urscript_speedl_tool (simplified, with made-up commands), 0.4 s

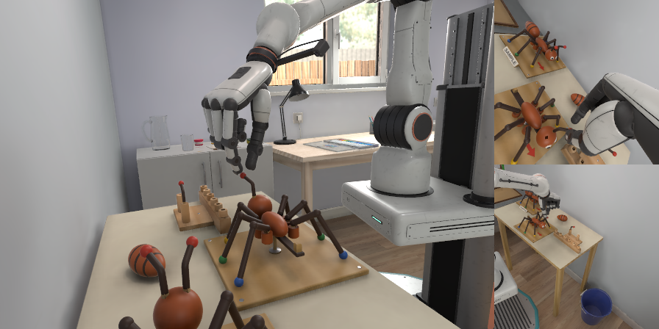R -12 116 563, -2 100 2, -71 0 -71, 2, tips 21 49 177, 22 85 178, 9 60 96, -14 59 85, -31 57 77. Base. Camera 992, -1 21 98, 100 5 0

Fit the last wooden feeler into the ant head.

speedl(in_tool([-0.208, 0.052, -0.030, 0.00, 0.02, 0.55]), a=5)
rq_move(245)
set_thumb([0.000, 0.000, 0.000])
set_index([0.000, 0.000, 0.000])
set_middle([-0.002, 0.001, 0.011])
set_ring([0.001, -0.003, 0.013])
set_little([0.001, -0.001, 0.007])
set_base([0.000, 0.000, 0.000])
